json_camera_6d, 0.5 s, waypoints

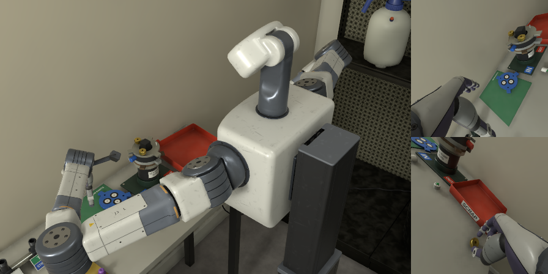R 92 65 1887, 0 80 60, -87 -30 40, 13, tips 15 28 124, 15 67 125, 7 45 63, -10 43 56, -22 42 51. L -363 163 1504, 1 79 61, 43 55 -72, 96, tips 15 12 123, 21 -106 124, 4 -106 125, -13 -107 122, -28 -104 102. Base. Camera 1227, -1 -80 -61
{"right": {"position": [0.092, 0.065, 1.887], "rotation": [-0.498, 0.525, -0.690, -0.867, -0.297, 0.400], "gripper": 0.013, "thumb": [0.015, 0.028, 0.124], "index": [0.015, 0.067, 0.125], "middle": [0.007, 0.045, 0.063], "ring": [-0.010, 0.043, 0.056], "little": [-0.022, 0.042, 0.051]}, "left": {"position": [-0.363, 0.163, 1.504], "rotation": [0.904, -0.266, 0.335, 0.428, 0.546, -0.720], "gripper": 0.096, "thumb": [0.015, 0.012, 0.123], "index": [0.021, -0.106, 0.124], "middle": [0.004, -0.106, 0.125], "ring": [-0.013, -0.107, 0.122], "little": [-0.028, -0.104, 0.102]}, "base": [0.000, 0.000, 0.000]}

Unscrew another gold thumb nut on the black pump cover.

{"right": {"position": [0.047, 0.034, 1.837], "rotation": [-0.453, 0.539, -0.710, -0.892, -0.271, 0.363], "gripper": 0.014, "thumb": [0.015, 0.026, 0.124], "index": [0.015, 0.068, 0.125], "middle": [0.007, 0.042, 0.073], "ring": [-0.010, 0.041, 0.062], "little": [-0.022, 0.039, 0.055]}, "left": {"position": [-0.363, 0.163, 1.503], "rotation": [0.904, -0.266, 0.336, 0.428, 0.546, -0.720], "gripper": 0.096, "thumb": [0.015, 0.012, 0.123], "index": [0.021, -0.106, 0.124], "middle": [0.004, -0.106, 0.125], "ring": [-0.013, -0.107, 0.122], "little": [-0.028, -0.104, 0.102]}, "base": [0.000, 0.000, 0.000]}
